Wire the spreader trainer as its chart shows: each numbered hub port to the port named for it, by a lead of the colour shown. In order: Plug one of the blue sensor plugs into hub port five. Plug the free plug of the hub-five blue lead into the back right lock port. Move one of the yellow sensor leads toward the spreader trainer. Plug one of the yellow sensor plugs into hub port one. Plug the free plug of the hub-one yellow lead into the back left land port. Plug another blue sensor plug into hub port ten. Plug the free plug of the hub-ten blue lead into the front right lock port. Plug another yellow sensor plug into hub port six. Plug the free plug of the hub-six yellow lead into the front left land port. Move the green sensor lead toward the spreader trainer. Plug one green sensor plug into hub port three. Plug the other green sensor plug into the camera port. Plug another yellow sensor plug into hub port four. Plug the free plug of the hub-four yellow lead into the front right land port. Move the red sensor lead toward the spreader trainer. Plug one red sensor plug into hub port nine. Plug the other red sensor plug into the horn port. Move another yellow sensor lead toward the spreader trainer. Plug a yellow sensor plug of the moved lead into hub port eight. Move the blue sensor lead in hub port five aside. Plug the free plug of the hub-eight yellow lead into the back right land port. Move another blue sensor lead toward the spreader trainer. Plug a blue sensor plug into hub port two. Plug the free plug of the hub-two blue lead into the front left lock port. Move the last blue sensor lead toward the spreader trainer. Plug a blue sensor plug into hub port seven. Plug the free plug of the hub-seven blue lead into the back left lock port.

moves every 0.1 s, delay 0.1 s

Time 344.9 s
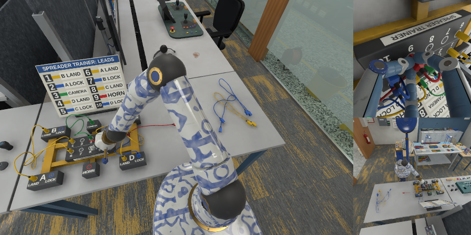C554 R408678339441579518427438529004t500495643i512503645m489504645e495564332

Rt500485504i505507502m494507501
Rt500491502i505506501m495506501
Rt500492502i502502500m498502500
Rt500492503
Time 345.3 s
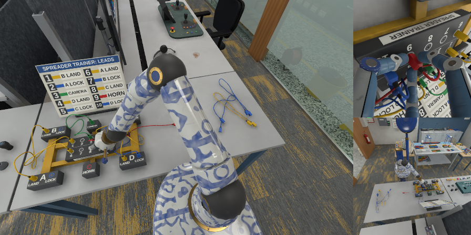C554 R408677339440578518427438529021t500485645i517510647m483510646e495564332

R504498498t500491503i499499500
R509492497t500490503
R512486495t500491503
R513482494t500497501
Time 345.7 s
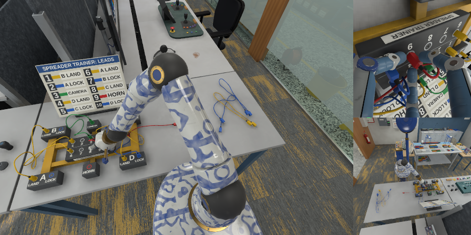C554 R410675339441578518427438529026t500478647i518510646m482511646e496562331

R514474494t500504499m501499500
R514463495t500505499
R517455497t500504499
R522454500
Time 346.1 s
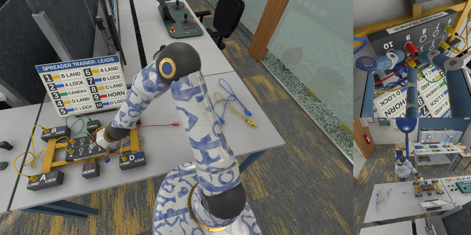C554 R415664337440578518427438529025t500478647i517510646m483510646e503551324

R528457505t500501500
R534463509
R533471510
R527479509
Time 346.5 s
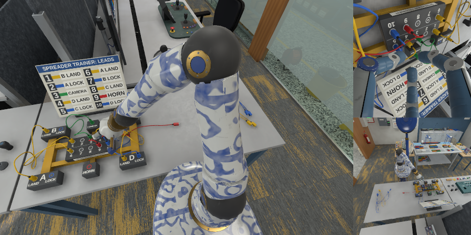C554 R427646338441578518427438529024t500480647i517510646m483510646e517537310

R518487506
R508494503
hold
hold
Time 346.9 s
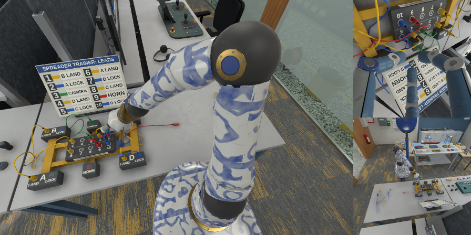C554 R435640341441579518427438529023t500480647i517510646m483510646e525534305

hold
R499500500499499500500
R496502497497497499500
R494504493493494498500
R494507489489491496500
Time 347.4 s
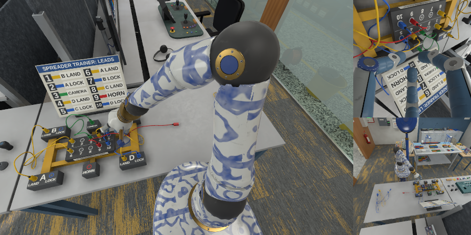C554 R434640340441579515426439529023t500480647i517510646m483510646e524534305

R497510488487489492500e488509516
R504515488485487487500
R515520492485487481500
R527523497486487474500
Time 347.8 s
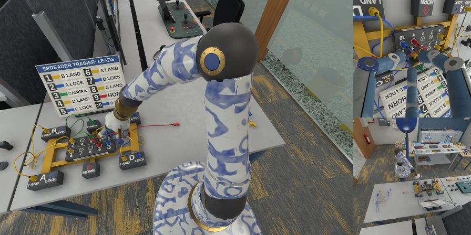C554 R434645334450586491415454527023t500480647i517510646m483510646e520538311

R539523504489489467500
R550519514493491461500
R557511524500491456500
R552502531508484458500e457517497
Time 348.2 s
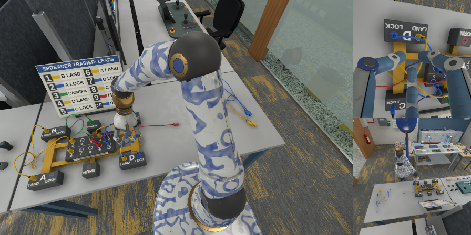C554 R451654335495595470401500516023t500480647i517510646m483510646e507545318

R536495533513476466500e456512485
R520488532514472472500e460509480
R510482530513473477500e466507479
R504479525512478480500e473505479
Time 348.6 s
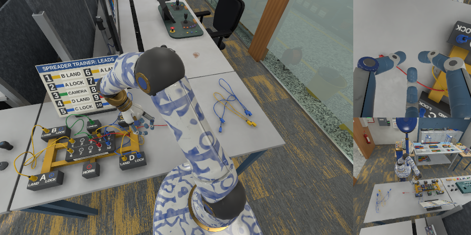C554 R470652350549587492413548492023t500480647i517510646m483510646e491550315

R501479519510483484500e479504482
R499483513508488488500e486503486
R499491507505493493500e492502492
R499497503e496501496
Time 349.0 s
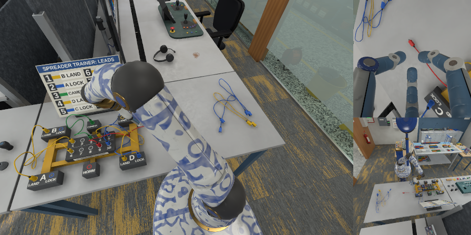C554 R471643359566573518430569480023t500480647i517510646m483510646e482552307

hold
hold
hold
R505511501
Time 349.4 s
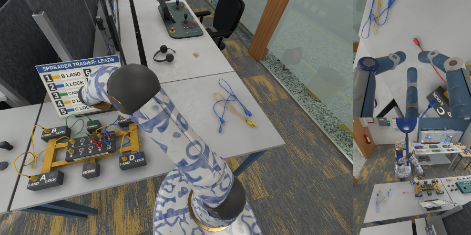C554 R471643360568571521432571480023t500480647i517510646m483510646e481552306

R510521503
R512524504
R511521503
R506512501
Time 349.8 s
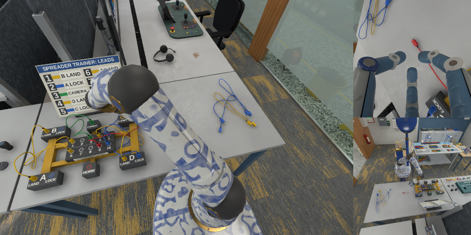C554 R474650361568570520432571480023t500480647i517510646m483510646e480555308

hold
hold
R501500500
R502500502
R508502510499503500500
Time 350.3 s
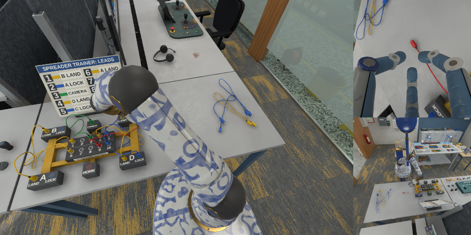C554 R476653362568571521432571480023t500480647i517510646m483510646e480555309

R516506521499507500500
R524510531500510500500
R528514535500511501500
R524526530500509500500
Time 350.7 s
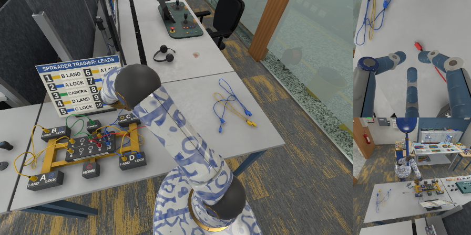C554 R482655369569571514431571485023t500480647i517510646m483510646e481559315

R517538522500507500500
R509545512
R504545504
R500537499
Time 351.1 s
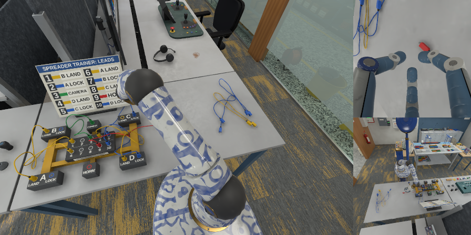C554 R490670379571571505430571493023t500480647i517510646m483510646e480571326

R500527499
R500515500
hold
hold
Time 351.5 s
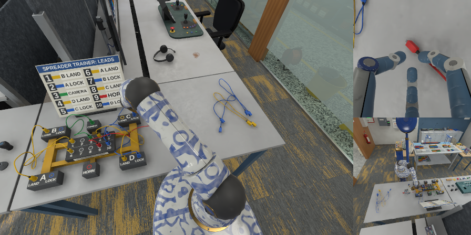C554 R490682379571571506430571493023t500480647i517510646m483510646e478579329

hold
R508503500501500500500
R516507501
R519509501501501500500
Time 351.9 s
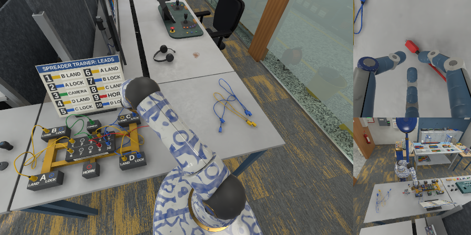C554 R491683379570571506430571493023t500480647i517510646m483510646e478579329

R517509501
R512510500
R508510500
R505511500
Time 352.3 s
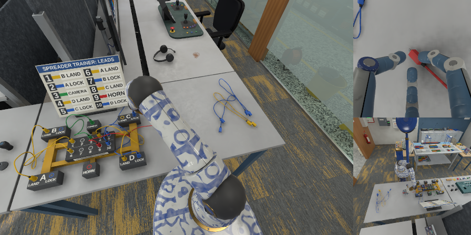C554 R498687380570571506430571494023t500480647i517510646m483510646e479580331

R503509500
R501505500
Ri501503501m499503501
Ri501504502m499504502
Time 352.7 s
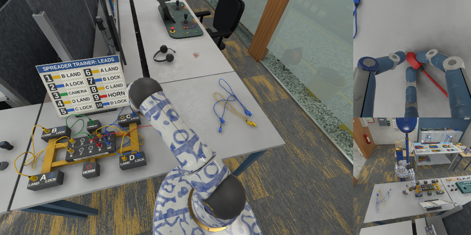C554 R499690380570571506430571494021t500480647i516507645m484507645e479582332

Ri501505502m499505502
Rt500503500i499504502m501503502
Rt500505500i496501501m503501501
Rt500505500m504501501
Rt500505500i495501501m504501501
Rt500505500i498502501m502502501
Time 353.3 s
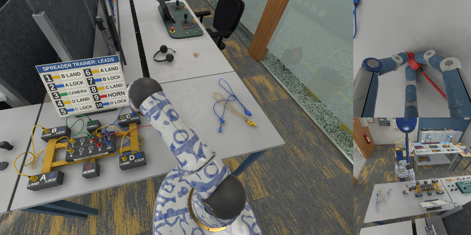C554 R499690380570571507429571494013t500485647i514505646m486505646e479582332

Rt500505500i500503501m499503501
hold
Rt500504497i493499497m507499497
Rt500508495i487496494m513496494
Rt500511493i483493491m517493491
R501500500
